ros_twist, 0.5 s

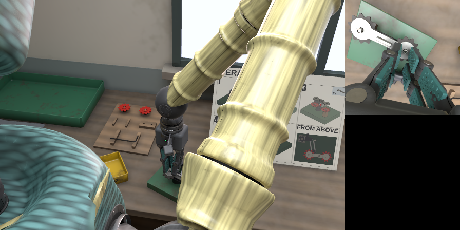R 583 -128 95, 0 0 -100, 27 96 0, 15. Camera -182 -251 897, 77 12 -62, 15 -99 -1

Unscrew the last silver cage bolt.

twist: {linear: {x: -0.009, y: -0.016, z: -0.001}, angular: {x: -0.01, y: 0.00, z: -1.28}}
gripper: {position: 0.000}
